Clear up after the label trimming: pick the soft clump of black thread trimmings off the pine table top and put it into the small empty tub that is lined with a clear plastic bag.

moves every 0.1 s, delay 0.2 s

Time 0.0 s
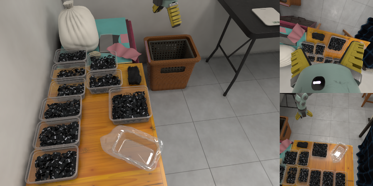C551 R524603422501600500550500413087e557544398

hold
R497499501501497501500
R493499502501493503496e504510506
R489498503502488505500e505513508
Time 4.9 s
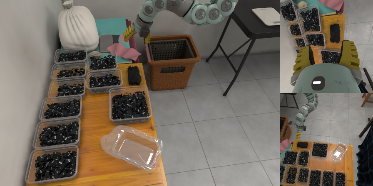C551 R495633430468593516594529519067e549592410

R500522500e500522500
R500521500e500521500
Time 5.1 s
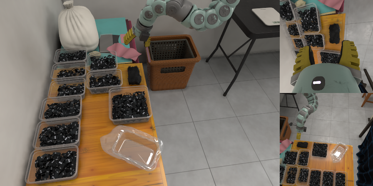C551 R495638430468593516594529519067e549596410

R500521500e500521500
R500522500e500521500
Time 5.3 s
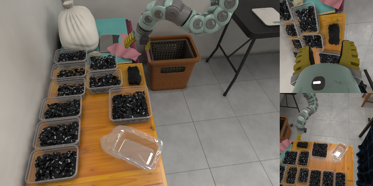C551 R495643430468593516594529519067e549601410

R500520500e500521500
R500520500e500521500
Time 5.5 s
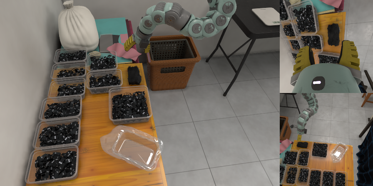C551 R495647430468593516594529519067e549605410

R500522500e500522500
R500523500e500522500
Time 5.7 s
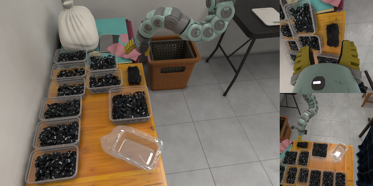C551 R495651430468593516594529519067e549610410

R500522500e500522500
R500521500e500521500
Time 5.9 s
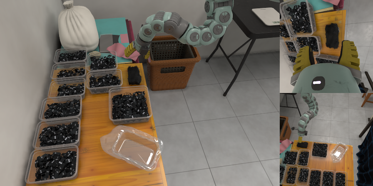C551 R495656430468593516594528519067e549614410

R500520500e500521500
R500519500e499521500
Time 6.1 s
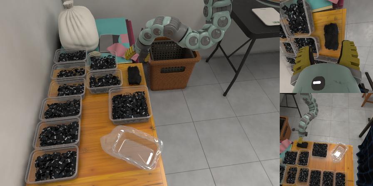C551 R495661430468593516594529519067e549619410

R500517500e499521500
R500513500e499517500
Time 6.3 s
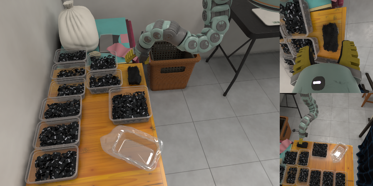C551 R495665430468593516594529519067e549623410

R500509500e499510500
Re500504500
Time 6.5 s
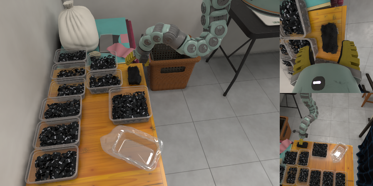C551 R495668430468593516594529519067e549628410

hold
hold
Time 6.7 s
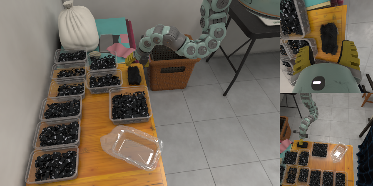C551 R495670430468593516594529519067e548630410

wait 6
R498513499499500500500
R496525498
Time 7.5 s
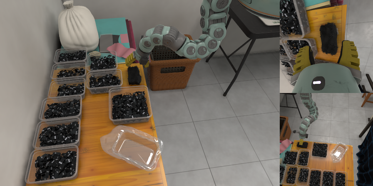C551 R495670430468593516594529519067e548631410

R495532498
R496533498499501501500
